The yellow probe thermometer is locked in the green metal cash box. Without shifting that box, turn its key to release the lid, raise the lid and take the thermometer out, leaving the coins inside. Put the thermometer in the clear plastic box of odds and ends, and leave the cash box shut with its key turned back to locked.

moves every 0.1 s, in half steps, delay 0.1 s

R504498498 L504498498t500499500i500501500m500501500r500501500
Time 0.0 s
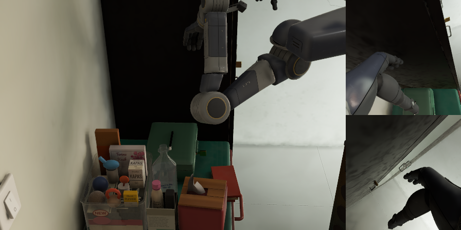C531 R580637672500600500465500594096t515488623i521606624m504606625r487607622l472604602e652624674 L518654601500600500535500406096t515512623i521394624m504394625r487393622l472396602e519666535

L499510488501500510500t500491501i500509501m500509500r500509500l500507504
L494528474504498526500t500489501i500513501m500512500r500512500l500509505
L490542465506498534500t500485501i500514501m500512500r500512500l501509504
L489544461507498538500t500487500i500512500m500512500r500512500l501510504
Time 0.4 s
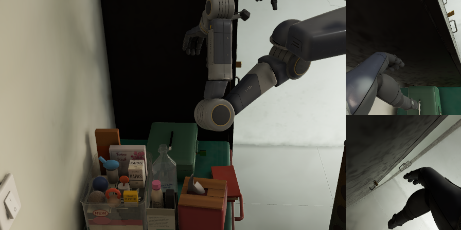C531 R580637672500600500465500594096t515488623i521606624m504606625r487607622l472604602e652624674 L516658598488599502535506407084t515503624i521405625m504403625r488403622l472403606e522671532

L489544463505498538500t500487500i500512500m500512500r500512500l500508503e555600508
L488546465505498538500t500487500i500511500m500512500r500512500l500513502e557614540
L488546465505498538500t500487500i500512500m500512500r500512500l500513501e570620559
L488546465505498536500t500489500i500512500m500512500r500512500l500510500e587616572
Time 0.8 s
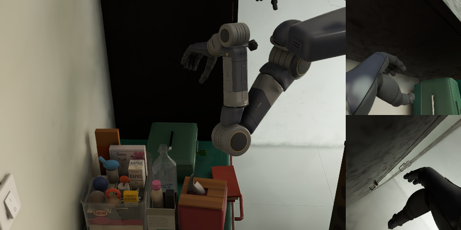C531 R580637672500600500465500594096t515488623i521606624m504606625r487607622l472604602e652624674 L512668590461592506533520408053t515487624i521420626m504418625r488417622l473416610e534693534

L489548463505498536500t500491500i500513500m500512500r500512500l500509499e604608587
R504500498 L493552462503500538500t500491500i500506500m500512500r500512500l500510499e621598602
L504560466499506536500t500492500i500506500m500505500r500505500l500509500e634576609
L516568469492512533500t500497500m500505500r500504500l500505500e636550611
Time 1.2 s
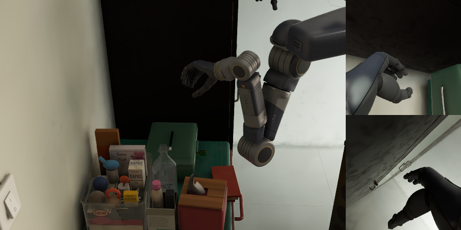C531 R580637672500600500465500594096t515488623i521606624m504606625r487607622l472604602e652624674 L508678582437577508526531409028t515475625i521432626m504432625r488432622l472429609e557716552

L524572472488518529500t500501500i500502500m500501500r500502500e623524602
L531574478484524527500t500494498i500505499m500504499l500501500
L533574478482526525500t500499500i500501500m500501500
L533574478484524523500t500494499i500503499m500502499e576488551
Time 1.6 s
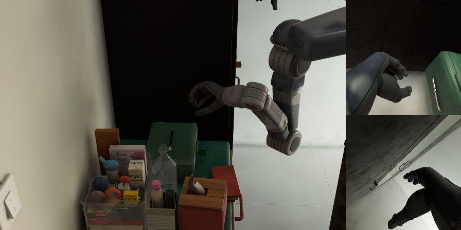C531 R580637672500600500465500594096t515488623i521606624m504606625r487607622l472604602e652624674 L513694577424563512507527404020t515471624i521437625m504436625r488435622l472433609e584723574

L535576478483526521500t500501501i500498500m500499500e568486533
L539580477481528519500e561486516
L545582479479528512500e554488502
L551586482476528502500e551488490
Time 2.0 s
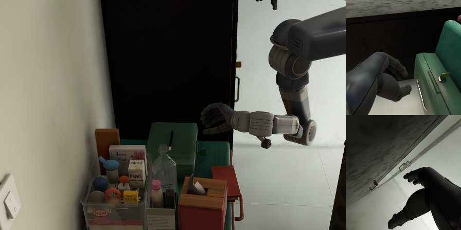C531 R580637672500600500465500594096t515488623i521606624m504606625r487607622l472604602e652624674 L520711573418553521484514402020t515471624i521436625m504435625r488435622l472433609e599720583

L547576485480524497500e545488485
L537556487484518495500e537490481
L524532492490512495500e523494486
L510512497
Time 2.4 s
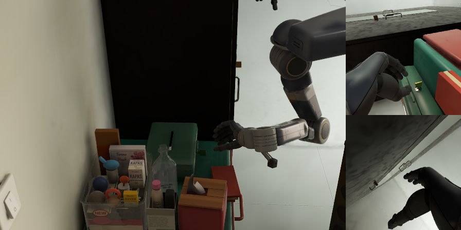C531 R580637672500600500465500594096t515488623i521606624m504606625r487607622l472604602e652624674 L529725570423558526469501405021t515471625i521435625m504435625r488435622l472433609e609718580

hold
hold
hold
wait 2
L502498496
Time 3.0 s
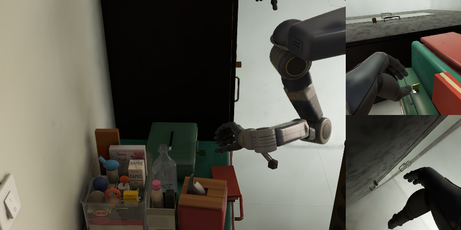C531 R580637672500600500465500594096t515488623i521606624m504606625r487607622l472604602e652624674 L530726570424559526468500405021t515471625i521435625m504435625r488435622l472433609e610718579

hold
hold
L500502500500500502500
L486514505503500510500e518494495
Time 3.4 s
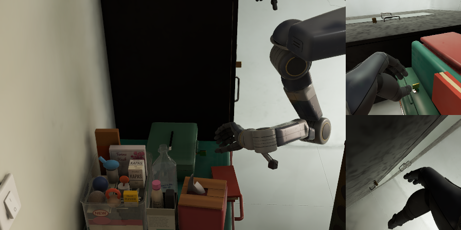C531 R580637672500600500465500594096t515488623i521606624m504606625r487607622l472604602e652624674 L530726570423559526468500405021t515471625i521435625m504435625r488435622l472433609e609718579

L472526508507500520500e527490490
L467532508508500524500e519492491
L465532508508500524500
L468526508505500518500
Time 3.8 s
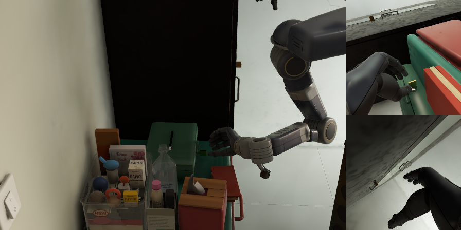C531 R580637672500600500465500594096t515488623i521606624m504606625r487607622l472604602e652624674 L523731572416547529468500405021t515471625i521435625m504435625r488435622l472433609e613716577

L474516508503500512500
L480510507502500506500
L484508505
hold
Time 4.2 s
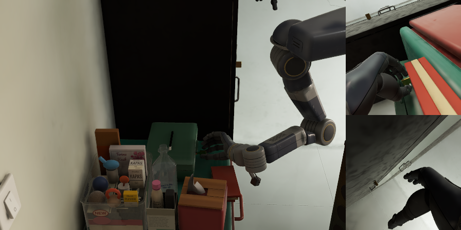C531 R580637672500600500465500594096t515488623i521606624m504606625r487607622l472604602e652624674 L517735574413539530468500405021t515471625i521435625m504435625r488435622l472433609e612717577

hold
hold
Lt500494500i500504500m500504500r500505500l500505500
hold
Li500504500m500504500r500505500l500505500
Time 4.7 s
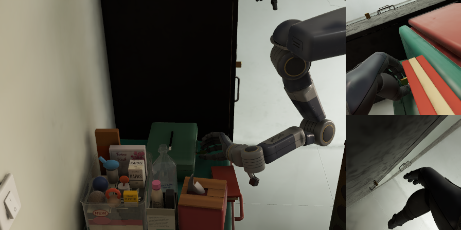C531 R580637672500600500465500594096t515488623i521606624m504606625r487607622l472604602e652624674 L517735574413539530468500405017t515469625i521437625m504437625r488437622l472435609e611717577

Lt500495500i500505500m500504500r500505500l500505500
Lt500495500m500504500r500505500l500505500
Lt500495500i500505500m500504500r500505500l500505500
Lt500495500i500505500m500504500r500506500l500506500
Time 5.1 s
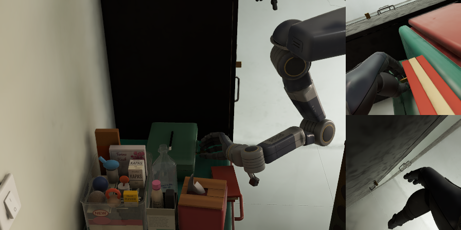C531 R580637672500600500465500594096t515488623i521606624m504606625r487607622l472604602e652624674 L517735574413539530468500405005t515462625i521442625m504442625r488443622l472442609e611717577

Lt500498500i500505500m500504500r500505500
Lt500500499i500500499m500505500
Lt500500499i500500499m500505500
Lt501486495i499508497m500502498r500503500l501503500
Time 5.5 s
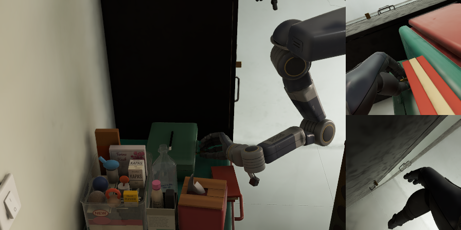C531 R580637672500600500465500594096t515488623i521606624m504606625r487607622l472604602e652624674 L517735574413539530467500405002t515462625i521444626m504446626r487449622l472447609e611717577

Lt502474490i499514495m500504497r500502500
Lt504466484i499518493m501506495
Lt504469485i499518492m501508496
Li498519492
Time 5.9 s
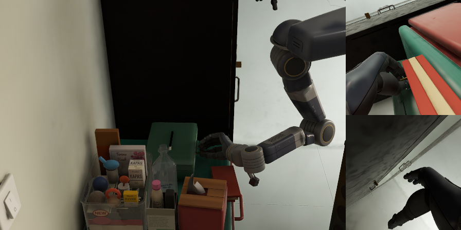C531 R580637672500600500465500594096t515488623i521606624m504606625r487607622l472604602e652624674 L517735574413539530468500405000t516458624i524445626m504445625r488451622l473449609e611717577

hold
Lm500509495
Li490518492m500510495
hold
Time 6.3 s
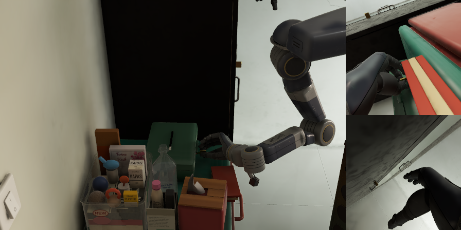C531 R580637672500600500465500594096t515488623i521606624m504606625r487607622l472604602e652624674 L517735574413539530468500405000t515458624i529446626m504445625r488451622l473449609e612717577

L502498500492502503500t505474488m500510495
L502496500478504508500t505480492i499515494m500509496
L502496502471506510500
L502496502469506510500t504479491
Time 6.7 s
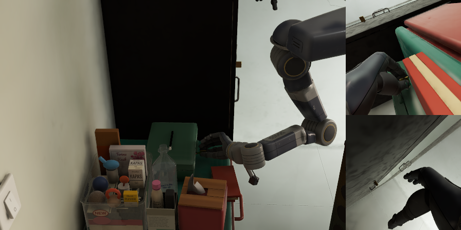C531 R580637672500600500465500594096t515488623i521606624m504606625r487607622l472604602e652624674 L517735574412539527466489407000t515458624i520444626m503445625r488451622l473449609e613717576

L502498500468504508500t503478490i499516493m501507496
L502500500468504506500t502477490i498517493m501506497e532484470
L502500500468506506500t501475489i498519492e539480453
L502500500466506506500t501473487i498521491m501505497e533480458
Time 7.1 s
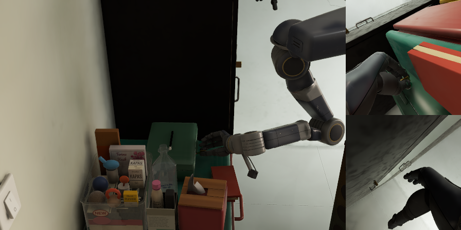C531 R580637672500600500465500594096t515488623i521606624m504606625r487607622l472604602e652624674 L517735574411540521464466413000t517458624i521443627m504448624r488451622l473449609e618714573

L502500502466506506500t501471486i499522490m500505497
L502500502468504506500
L502500502468506504500
L502498502466506504500t501472486
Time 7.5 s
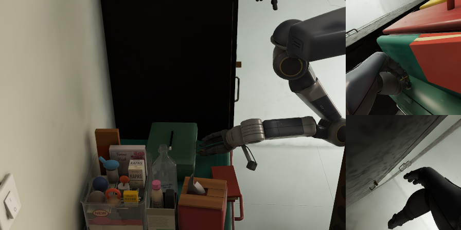C531 R580637672500600500465500594096t515488623i521606624m504606625r487607622l472604602e652624674 L517735575410540515463444426000t517457624i519443626m504447624r488451622l473449609e623711567

L502498502466506504500e508494493
L502500502468506504500e504498502
L502500502468506502500t500473486i501524489e501500508
L502500502466506502500
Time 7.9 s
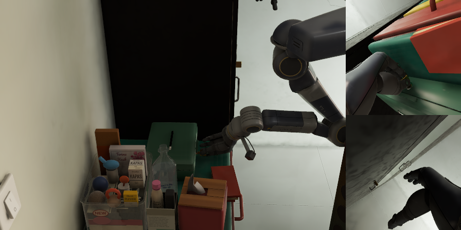C531 R580637672500600500465500594096t515488623i521606624m504606625r487607622l472604602e652624674 L517735575409541508462427444000t518457624i519442627m504448624r488451622l473449609e625710565

L502500502466506500500e498502498
L502500502468506500500t498473486e494506504
L502500502468506500500e493506509
L502500502468506500500
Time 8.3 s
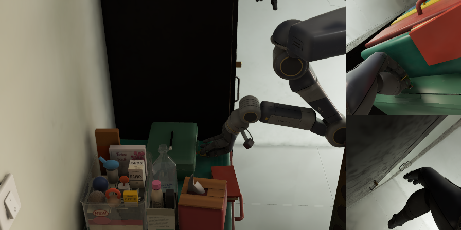C531 R580637672500600500465500594096t515488623i521606624m504606625r487607622l472604602e652624674 L517735575409541502461415465000t518457624i519443626m504448624r488451622l473449609e624710566

L502500502468506498500e490508497
L502502502466506498500t497473487m501504498e486510505
L502502502466506496500
L502502502468506496500e482510497
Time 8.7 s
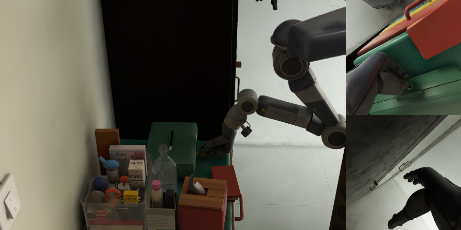C531 R580637672500600500465500594096t515488623i521606624m504606625r487607622l472604602e652624674 L517735576409542495459409489000t518457624i519442627m504448624r488451622l473449609e622711566

L502502502468506496500t496473486
L502502502468506496500
L502502502468506494500
L502502502468506494500t495473487m500504498e470516494
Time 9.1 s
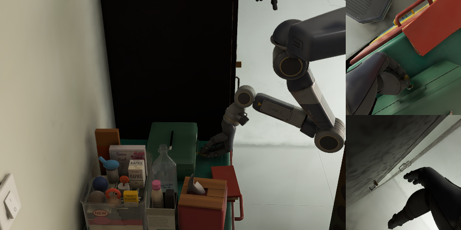C531 R580637672500600500465500594096t515488623i521606624m504606625r487607622l472604602e652624674 L517735576410542489457411513000t518457624i519442627m504448624r488451622l473449609e618713564

L502502500474506496500
L502502500
L502502500496502496500t494474487i500525489
hold
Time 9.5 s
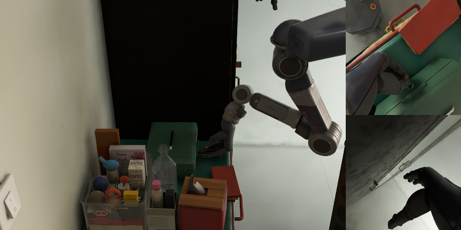C531 R580637672500600500465500594096t515488623i521606624m504606625r487607622l472604602e652624674 L517735576410541485456414527000t518457624i519442627m504448624r488451622l473449609e614716563

hold
hold
Lt493474487i498524489
L502502498506500500500t496487494i499513495m500503498
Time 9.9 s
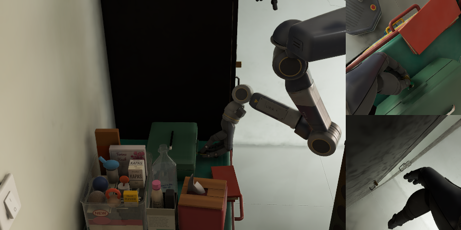C531 R580637672500600500465500594096t515488623i521606624m504606625r487607622l472604602e652624674 L517735576410542485456415527000t518457624i521442627m504447625r488451622l473449609e614716563

L502502498516498501500t501500500i499500500m500501500
L502500496522496502500t500501500i500498500m500499500r500498500l500498500
L500502494526496502500t500502500i500497500m500497500r500497500l500497500
L500502494526496502500t499503500i500496500m500496500r500495500l500495500
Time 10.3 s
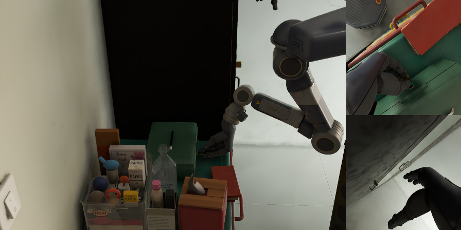C531 R580637672500600500465500594096t515488623i521606624m504606625r487607622l472604602e652624674 L517735576410542488457411516002t518460625i521441627m504445626r488450622l473449609e616715564

L501500492524496502500t499505500i500497500m500495500r500490500l499491500
L499500490526496502500t498505499i500499499m500497500r500492500l499492500
L499500488530494502500i500501499l500494500e517490509
L501498490526494502500t498502500i500502499e514490501
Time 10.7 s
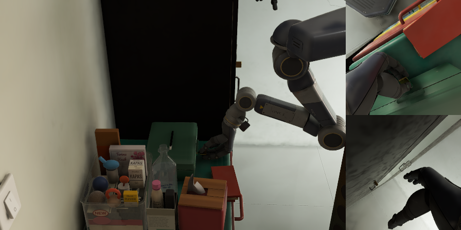C531 R580637672500600500465500594096t515488623i521606624m504606625r487607622l472604602e652624674 L517735575410542494458409496011t517465624i521439626m504440625r488441622l472440609e621712566

Le508494497
L502500498
hold
hold
L500498502498498500500t500495500i500505500m500505500r500505500l500505500
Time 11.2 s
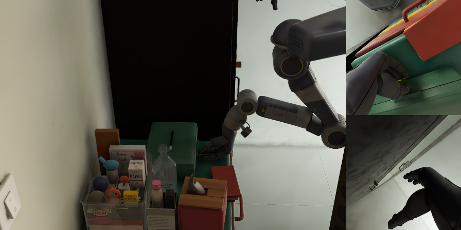C531 R580637672500600500465500594096t515488623i521606624m504606625r487607622l472604602e652624674 L517735574409542495459410488011t515466624i521440625m504441625r488440622l473438609e622711566

L500498504494496500500
L502498502494496500500t500495500i500506500m500505500r500505500l500505500
L502498500t500495500i500506500m500500499r500506500l500505500
Lt500494498i500503499m500503499r500505500l500505500
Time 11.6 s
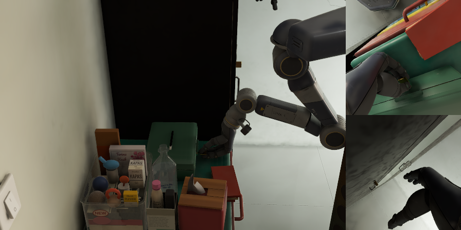C531 R580637672500600500465500594096t515488623i521606624m504606625r487607622l472604602e652624674 L516735575410542492459409490004t515463625i521444626m504444626r488445622l472443609e621712566

Lt502483493i499509496m501506497
Lt503473487i499515492m501510496
Lt504472486i499516492m501510495
Li498517493m500511495r500501500l500501500
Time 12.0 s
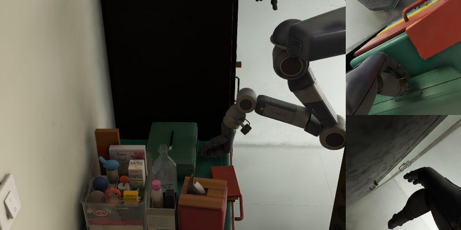C531 R580637672500600500465500594096t515488623i521606624m504606625r487607622l472604602e652624674 L516735575409542492459409490000t515459623i522446625m504444626r488450622l472448609e621712566

Li497517493
Lt503474487i498517492
hold
L502500500504500500500
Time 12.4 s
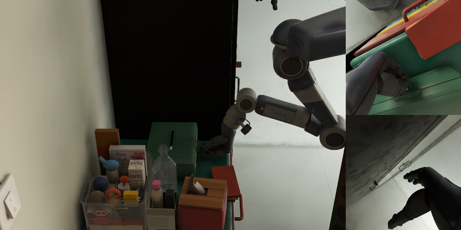C531 R580637672500600500465500594096t515488623i521606624m504606625r487607622l472604602e652624674 L516735575409542492459409490000t514458623i520446625m503444626r488451622l472449609e621712566

L502502498514498501500
L502502496524496500500e508496503
L502502496528494500500e508496497
L502502496530494500500
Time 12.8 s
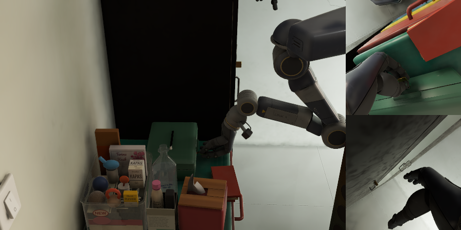C531 R580637672500600500465500594096t515488623i521606624m504606625r487607622l472604602e652624674 L516735575409542495460411478000t514459623i521446625m503444626r488451622l472449609e622711566

L502502496530494500500e508496499
L502502496530494500500e507496491
L502502496530494500500i499516493m502512494
L502502496530494500500e504498500
